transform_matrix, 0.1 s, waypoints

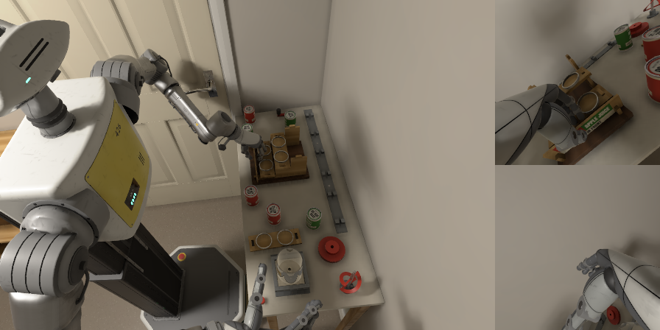R 476 -256 1266, 54 84 1, 78 -49 -38, 104, tips 9 -10 133, 25 112 135, 7 113 135, -11 113 131. L 385 390 866, 3 1 -100, -100 2 -3, 19, tips 16 -33 134, 26 -68 136, 6 -68 136, -11 -42 66. Base. Camera 464 -420 1894, -8 60 -80, 99 0 -11
right matrix: 0.320 0.779 0.538 0.476 -0.213 -0.495 0.843 -0.256 0.923 -0.384 0.007 1.266; gripper: 0.104; thumb: 0.009 -0.010 0.133; index: 0.025 0.112 0.135; middle: 0.007 0.113 0.135; ring: -0.011 0.113 0.131
left matrix: -0.019 -0.999 0.034 0.385 -1.000 0.020 0.007 0.390 -0.008 -0.034 -0.999 0.866; gripper: 0.019; thumb: 0.016 -0.033 0.134; index: 0.026 -0.068 0.136; middle: 0.006 -0.068 0.136; ring: -0.011 -0.042 0.066
base: 0.000 0.000 0.000

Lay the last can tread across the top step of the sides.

right matrix: 0.319 0.780 0.538 0.476 -0.213 -0.495 0.843 -0.256 0.923 -0.384 0.008 1.266
left matrix: -0.009 -0.999 0.035 0.385 -1.000 0.010 0.006 0.389 -0.006 -0.035 -0.999 0.879; gripper: 0.037; thumb: 0.014 -0.023 0.134; index: 0.026 -0.079 0.136; middle: 0.007 -0.079 0.136; ring: -0.011 -0.043 0.071
